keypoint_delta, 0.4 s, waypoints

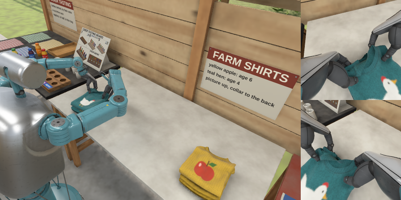R -278 836 1135, -56 79 -27, 31 50 81, 19, tips 15 30 124, 21 64 125, 4 63 125. L -378 837 1191, 7 78 -62, -52 -50 -69, 21, tips 15 -29 124, 21 -65 125, 4 -65 125. Base. Camera 906, 3 60 80, 100 -4 0

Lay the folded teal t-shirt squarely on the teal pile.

R498495497503506502512511524t500493500i500506500m500507500 L499495497501508504514511522t500506500i500494500m500494500
